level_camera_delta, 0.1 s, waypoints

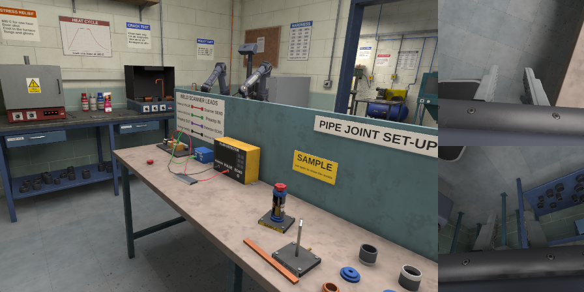R -135 369 2509, -11 87 48, -97 0 -23, 34. L 298 368 2224, 40 87 -30, -60 0 -80, 34. Base. Camera 1401, 1 28 96, 100 -3 0

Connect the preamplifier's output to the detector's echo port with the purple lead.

R499500501500500500500 L499500501500500500500 B511547447
